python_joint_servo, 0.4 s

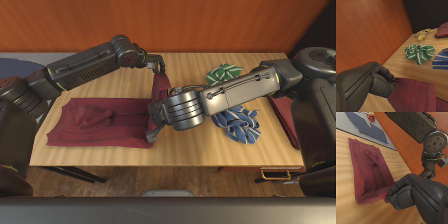R joints 88 25 -95 136 48 -80 81, 355 33 967, -1 0 -100, 83 56 0, 0, tips 14 37 103, 18 51 106, 2 48 105, -11 45 103, -23 44 92. L joints 74 36 -77 96 62 -52 39, 585 32 967, 0 -25 -97, -88 47 -12, 0, tips 16 -40 101, 18 -52 106, 6 -49 106, -11 -43 102, -23 -45 92. Torso joints 713. Base. Head 0 56. Camera 125 0 1371, 56 0 -83, 0 -100 0
right.servo_j([1.534, 0.436, -1.652, 2.381, 0.842, -1.402, 1.420])
right.gripper.move(0.000)
right.move_thumb(0.014, 0.037, 0.103)
right.move_index(0.018, 0.051, 0.106)
right.move_middle(0.002, 0.048, 0.105)
right.move_ring(-0.011, 0.045, 0.103)
right.move_little(-0.023, 0.044, 0.092)
left.servo_j([1.298, 0.620, -1.349, 1.683, 1.088, -0.900, 0.687])
left.gripper.move(0.000)
left.move_thumb(0.016, -0.040, 0.101)
left.move_index(0.018, -0.052, 0.106)
left.move_middle(0.006, -0.049, 0.106)
left.move_ring(-0.011, -0.043, 0.102)
left.move_little(-0.023, -0.045, 0.092)
torso.move(0.713)
base.move(0.000, 0.000, 0.000)
head.move(0.001, 0.979)

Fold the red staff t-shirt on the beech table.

right.servo_j([1.534, 0.425, -1.651, 2.375, 0.844, -1.406, 1.422])
right.move_thumb(0.019, 0.072, 0.078)
right.move_index(0.016, 0.024, 0.093)
right.move_middle(0.004, 0.037, 0.100)
right.move_ring(-0.011, 0.042, 0.102)
left.servo_j([1.296, 0.627, -1.347, 1.686, 1.093, -0.895, 0.682])
left.move_thumb(0.019, -0.071, 0.079)
left.move_index(0.016, -0.026, 0.093)
left.move_middle(0.004, -0.035, 0.099)
base.move(0.000, 0.025, 0.000)
